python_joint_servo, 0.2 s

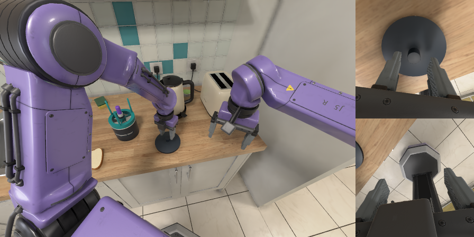R joints 113 20 92 96 72 120 -142, 423 2 1134, 0 0 -100, 0 -100 0, 94. L joints 154 2 0 115 9 -46 -168, 456 252 979, 0 0 -100, -2 -100 0, 44. Torso joints 764. Base. Camera 123 35 1483, 63 31 -71, 44 -90 0
right.servo_j([1.967, 0.345, 1.608, 1.681, 1.251, 2.092, -2.486])
right.gripper.move(0.094)
left.servo_j([2.693, 0.037, 0.000, 2.010, 0.161, -0.797, -2.936])
left.gripper.move(0.044)
torso.move(0.764)
base.move(0.000, 0.000, 0.000)

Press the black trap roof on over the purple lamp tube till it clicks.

left.servo_j([2.652, 0.077, 0.019, 2.025, 0.057, -0.727, -2.891])
